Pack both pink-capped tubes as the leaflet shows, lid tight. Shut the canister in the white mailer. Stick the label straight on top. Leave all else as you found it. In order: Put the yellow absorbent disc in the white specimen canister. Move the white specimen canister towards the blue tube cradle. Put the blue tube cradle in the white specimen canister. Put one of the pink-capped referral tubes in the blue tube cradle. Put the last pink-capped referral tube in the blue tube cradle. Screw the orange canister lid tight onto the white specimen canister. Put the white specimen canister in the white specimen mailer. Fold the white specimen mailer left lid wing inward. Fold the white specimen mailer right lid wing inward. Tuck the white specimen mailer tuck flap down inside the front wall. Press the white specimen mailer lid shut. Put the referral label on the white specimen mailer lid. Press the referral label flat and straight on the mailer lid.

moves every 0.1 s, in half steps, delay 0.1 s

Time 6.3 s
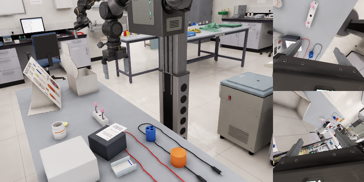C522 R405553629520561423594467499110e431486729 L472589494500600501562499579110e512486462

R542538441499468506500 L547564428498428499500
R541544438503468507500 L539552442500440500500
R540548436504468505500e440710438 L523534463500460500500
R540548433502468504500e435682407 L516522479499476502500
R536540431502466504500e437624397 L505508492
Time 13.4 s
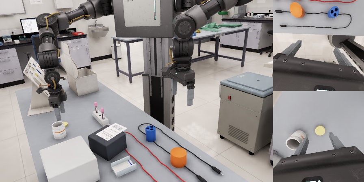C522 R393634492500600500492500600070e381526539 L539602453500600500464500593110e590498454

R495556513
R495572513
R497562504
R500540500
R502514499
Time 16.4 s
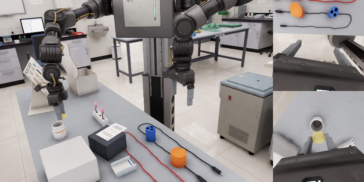C522 R402623470500600500492500600043e398522523 L539602453500600500464500593110e590499454

hold
R485506501
R472514498
R465520497
R467520496
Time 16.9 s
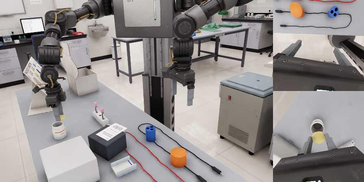C522 R398626470500600500492500600043e399524523 L539602453500600500464500593110e590499454

R479522497
R491526500
R500526500
R502520499
R500512500
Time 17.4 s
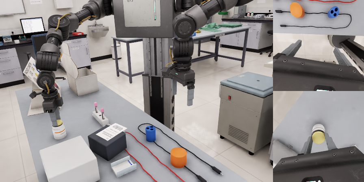C522 R396631469500600500492500600043e402529522 L539602453500600500464500593110e590499454

hold
hold
hold
R500500500500500500540
R500500500500500500540
R501500502500500500540
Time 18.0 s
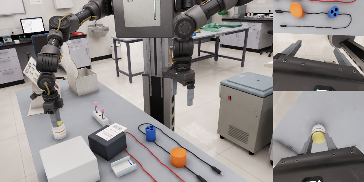C522 R396632469500600500492500600050e402530522 L539602453500600500464500593110e590499454

R500498500500500500527
R500498500
hold
R501504502
R500524500
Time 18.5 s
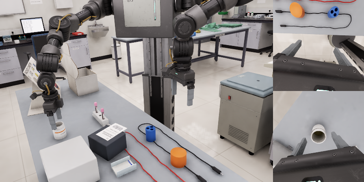C522 R396632469500600500492500600084e402530522 L539602453500600500464500593110e590499454

R502546499
R503558501
R502556499
R502536499
hold
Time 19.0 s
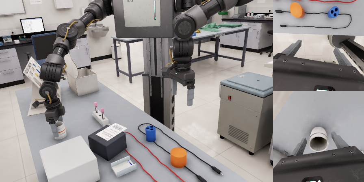C522 R396644469500600500492500600084e412541520 L539602453500600500464500593110e590499454

R498500501
hold
hold
R500500500500500500467 L500500500500500500460
hold
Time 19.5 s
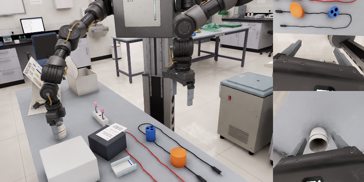C522 R396644469500600500492500600084e411541520 L539602453500600500464500593110e590499454

hold
hold
hold
hold
hold
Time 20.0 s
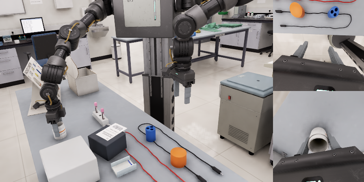C522 R396644469500600500492500600056e412541520 L539602453500600500464500593070e590499454

hold
R503484501 L482514500
R507456501 L449536501
R528434502 L420556502500502500500
R560430508e448430508 L411562501
R589434514e464438504 L410564502500502500500
